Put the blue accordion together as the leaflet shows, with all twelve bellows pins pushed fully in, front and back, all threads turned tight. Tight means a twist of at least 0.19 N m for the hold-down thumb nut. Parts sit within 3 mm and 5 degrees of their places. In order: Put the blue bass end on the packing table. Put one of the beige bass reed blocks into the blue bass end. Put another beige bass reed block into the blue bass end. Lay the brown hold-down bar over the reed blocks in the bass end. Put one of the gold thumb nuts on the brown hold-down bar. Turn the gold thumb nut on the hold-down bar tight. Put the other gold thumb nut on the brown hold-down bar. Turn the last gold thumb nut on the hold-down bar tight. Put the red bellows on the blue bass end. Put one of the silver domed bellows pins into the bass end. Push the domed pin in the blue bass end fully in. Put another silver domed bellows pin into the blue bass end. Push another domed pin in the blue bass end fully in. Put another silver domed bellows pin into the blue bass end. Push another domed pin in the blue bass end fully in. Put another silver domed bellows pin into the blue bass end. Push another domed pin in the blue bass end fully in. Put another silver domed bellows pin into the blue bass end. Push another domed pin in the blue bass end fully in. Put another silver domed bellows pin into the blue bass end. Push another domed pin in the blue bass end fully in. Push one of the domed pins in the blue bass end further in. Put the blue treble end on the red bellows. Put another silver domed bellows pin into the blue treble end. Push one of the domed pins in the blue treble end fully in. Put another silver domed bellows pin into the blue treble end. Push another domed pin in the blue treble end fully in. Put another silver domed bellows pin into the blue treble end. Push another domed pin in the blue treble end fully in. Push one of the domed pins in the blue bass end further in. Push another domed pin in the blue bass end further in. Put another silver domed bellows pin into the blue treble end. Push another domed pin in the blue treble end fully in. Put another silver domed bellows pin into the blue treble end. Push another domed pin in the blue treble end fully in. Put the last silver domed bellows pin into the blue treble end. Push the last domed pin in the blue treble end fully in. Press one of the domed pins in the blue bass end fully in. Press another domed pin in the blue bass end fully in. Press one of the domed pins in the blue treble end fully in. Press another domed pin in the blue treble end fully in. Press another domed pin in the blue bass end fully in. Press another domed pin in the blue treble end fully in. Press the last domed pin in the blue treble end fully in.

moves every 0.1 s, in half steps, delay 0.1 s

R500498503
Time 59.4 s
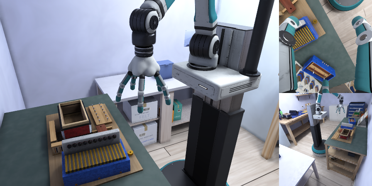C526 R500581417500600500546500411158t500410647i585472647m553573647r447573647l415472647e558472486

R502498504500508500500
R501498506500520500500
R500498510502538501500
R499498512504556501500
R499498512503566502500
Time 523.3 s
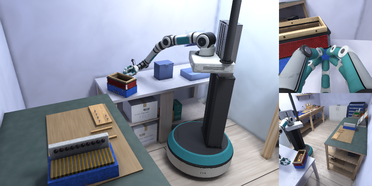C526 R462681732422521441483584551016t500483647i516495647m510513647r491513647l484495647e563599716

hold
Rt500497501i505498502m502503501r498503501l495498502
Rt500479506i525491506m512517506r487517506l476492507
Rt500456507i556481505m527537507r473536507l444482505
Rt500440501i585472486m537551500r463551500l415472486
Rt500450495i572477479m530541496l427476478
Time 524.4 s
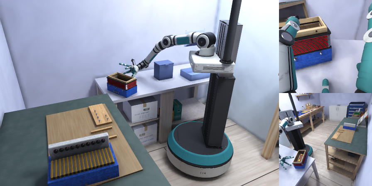C526 R462681732422521441483584551158t500410647i610464631m553572647r448572647l392465634e563599716

Rl496499496
R508496503t500507500m498497500r502497500
R516492512t500511500m496495500r504494500
R529486521503500500500t500512500m494492500r506492500
R543480526504498498500t500510500m494492500r506492500
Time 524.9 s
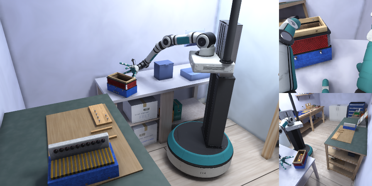C526 R464680734422521441484584552151t500418647i612464629m550569647r451568647l388463629e564597717

R546466508510492497500t500507500m493491500r506492500
R537450475520484492500t500505500m493491500r506491500
R530436440529478491500t500504500m493491500r506491500
R531432412533472492500t500505500m494491500r506491500
R534432394535466493500t500506500m494491500r507491500
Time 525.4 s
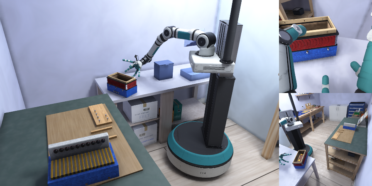C526 R474670729430535437481576563122t500429647i612464629m540555647r460555647l387463629e564569716

R539434383536462494500t500507500m493491500r507491500
R544438376536458498500t500508500m493491500r507491500
R545444370533452502500t500508500m493491500r507491500
R547450369534448504500t500508500m493491500r507491500
R547454369534446507500t500508500m493490500r507490500
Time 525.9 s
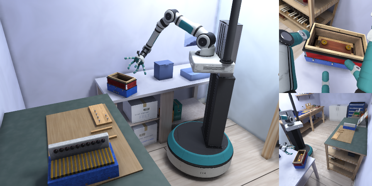C526 R484656700452555432461556573096t500439647i612464629m531543647r469543647l387463629e564542702

R547458369532442510500t500509500m493490500r507490500
R545462368531438512500t500510500m497495500r503495500
R542466368528434515500t500510500m497496500r503495500
R538468370526432519500t500511500m498497500r502497500
R535472375525430520500m499499500r501499500
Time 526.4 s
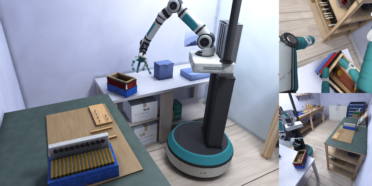C526 R497646663484574434418527550067t500454647i612464629m524532647r477532647l387463629e567520676

R530472379522430521500t500503499i499500501m497496499r503496499l502501502
R525474383518430523500t500501500i501500500m499499500r501499500l499500500
R520476382515430523500t500501500
R516478381515430523500t500504499i499500501m499498499r502498499l501500501
R514476377514430525500t500501500i499500501m501500500r500501500l500499500
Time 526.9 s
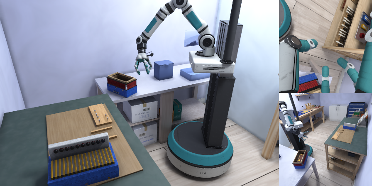C526 R503640634505584446400505498059t500460646i614463628m522530647r479529647l387463629e570514659

R513476374511430525500m500500499r500500499l500499500
R514476373507430525500t500501500m501501500r499501500l499500499
R514476370505432523500t500502500m500501500
R517476365505434523500
R523476364503436524500
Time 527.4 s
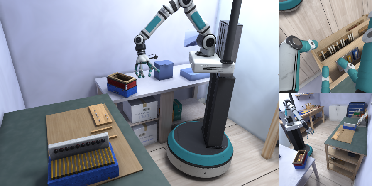C526 R506635600515592463423487438057t500462646i613463629m522530646r479529646l388463630e574512641

R527476365501438523500
R532476366502442521500l497499497
R539476366501444520500
R543474366499446519500
R550476371497448518500
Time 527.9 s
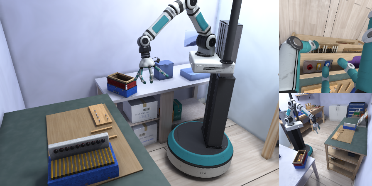C526 R514629560514596475478479405057t500463646i613463629m522530646r479529646l388464630e579515621

R555478375497450518500
R562476378497452518500
R565476384496456517500
R557480410496466512500
R540486440497476508500
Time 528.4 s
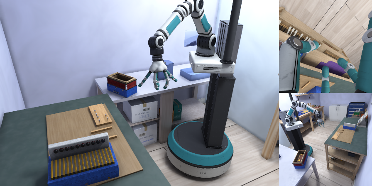C526 R527623529509597479520478405057t500463646i613463629m522530646r479529646l388464630e584518610

R521492471497488505500
R507496493
hold
hold
hold
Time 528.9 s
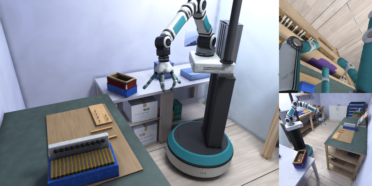C526 R532622521507597478532477408057t500463646i613463629m522530646r479529646l388464630e587518607

hold
R502498504
hold
R502498504
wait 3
B501501500
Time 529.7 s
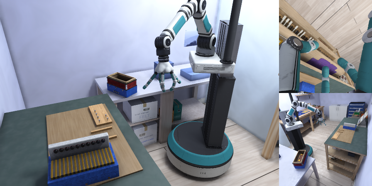C526 R532622521507597478532477408057t500463646i613463629m522530646r479529646l388464630e587518607

B504505500
B509512500
B514519500
B519525500
B523530500
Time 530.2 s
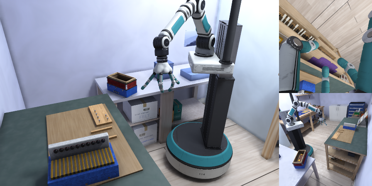C526 R527622516507597478532477408057t500463646i613463629m522530646r479529646l388464630e580519600

B527535500
B530540500
B534544500
B537548500
B539551501
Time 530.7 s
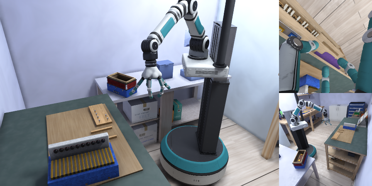C526 R509622497507597478532477408057t500463646i613463629m522530646r479529646l388464630e561518581

B541554501
B543556500
B544558500
B544558500
B544558500
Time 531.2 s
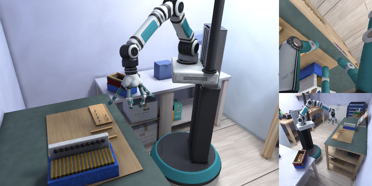C526 R483622471507597478532477408057t500463646i613463629m522530646r479529646l388464630e535518554

B544557500
B543556500
B541553500
B538550500
B536547500
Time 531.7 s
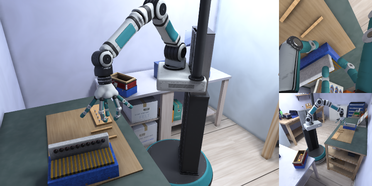C526 R459622446507597478532477408057t500463646i613463629m522530646r479529646l388464630e514518532

B533543500
B529539501
B525533500
B522528500
B517522500
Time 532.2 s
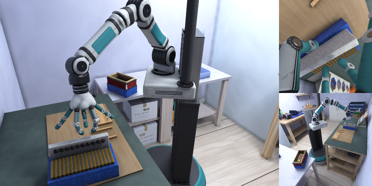C526 R440622426507597478532477408057t500463646i613463629m522530646r479529646l388464630e495518512

B512516500
B507510500
hold
hold
hold
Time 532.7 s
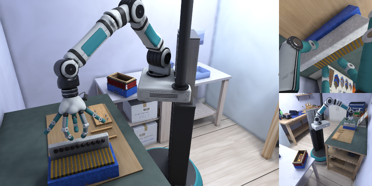C526 R434622419507597478532477408057t500463646i613463629m522530646r479529646l388464630e488518506

hold
hold
hold
hold
R502500501
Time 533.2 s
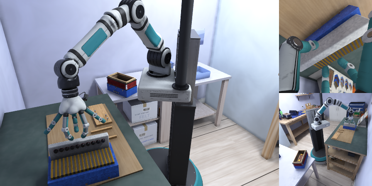C526 R434622419507597478532477408057t500463646i613463629m522530646r479529646l388464630e488518505

R501510498
R501524496
R502536494
R503542492
R505542493
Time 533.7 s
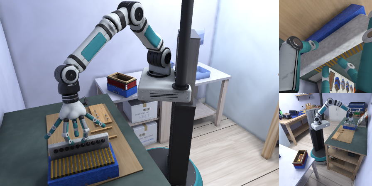C526 R434630418507597479532477408057t500463646i613463629m522530646r479529646l388464630e486522502

R505538493
R505532496
R502526497
R503514500
hold
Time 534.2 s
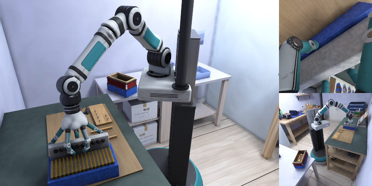C526 R434638416507597478532477408057t500463646i613463629m522530646r478530646l388464630e484525499

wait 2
R502498501t500501500m500499500r501499500l499500499
Rt500504500m498497500r502497500
hold
Rt500504500m498497500r502496500
Rt500504500m498497500r503496500l498499498
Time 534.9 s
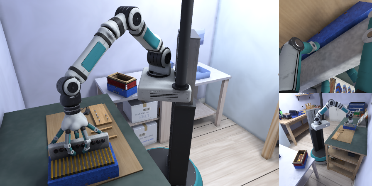C526 R435638416507597478532477408050t500467646i613463629m520527646r480527646l389464631e485525499

Rt500504500m498497500
Rt500504500m498497500r503497500
Rt500504500m497497500r503497500
Rt500504500m497497500r503496500
Rt500504500m497497500
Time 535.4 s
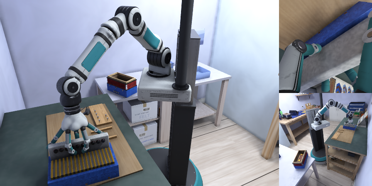C526 R435638416507597478532477408040t500473646i613463629m517524646r484523646l388464630e485525499

Rt500504500m498496500r502496500
Rt500504500m498496500r502496500
Rt500504500m498496500r503496500
Rt500504500m497497500r503496500
Rt500499500m497496500r501500500
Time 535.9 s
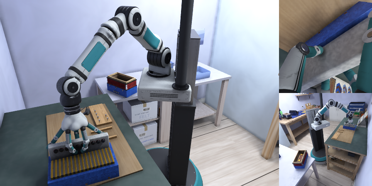C526 R435638416507597478532477408028t500479647i613463629m514518647r487518647l388464630e485525499

Rm499498500r499500500
Rt500511495i499500501m495492496r506491495l501500500
Rt500522488i496501503m489485489r512483489l503501503
Rt500529481i493502506m485479483r516477483l506502505
Rr513478484l506502505
R502494501500498500500i494502505m490479486r510478485l506502505
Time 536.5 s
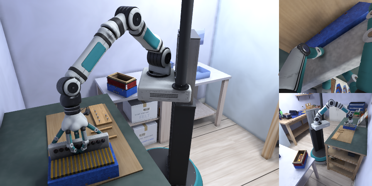C526 R434638416507597479532478408020t500482645i607465634m508516644r493516645l394466635e485525499

Ri494502505l506502505
Ri494502505m492479487r508477485l505502504
Ri494502504l503501502
R502484501i497501502m493478487
R499474504
